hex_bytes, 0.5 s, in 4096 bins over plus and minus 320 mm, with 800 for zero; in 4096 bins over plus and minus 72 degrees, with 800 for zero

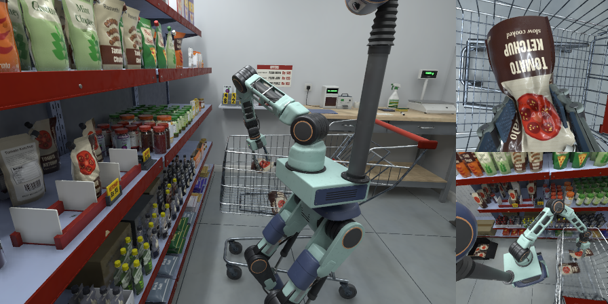R 220 552 1426, 32 94 11, 89 -34 31, 56. Base. Camera 1317, 1 32 95, 100 -2 0

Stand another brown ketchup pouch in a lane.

7F28A54907FD8027F79CA800800800
